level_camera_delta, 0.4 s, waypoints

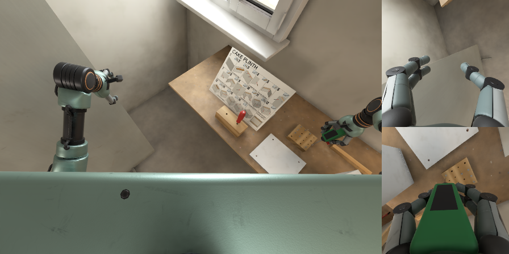R 647 690 275, -2 100 -1, -19 1 98, 35, tips 0 -27 145, 12 25 146, -12 26 146. L -319 517 417, -9 84 54, 22 54 -81, 60, tips 0 39 145, 12 -38 147, -12 -38 147. Base. Camera 893, 0 91 42, 100 0 0

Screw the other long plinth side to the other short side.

R498519501500500500485t500543475i500465484m500465484 L500500500500500500501t500501500i500500500m500499500 B500500500
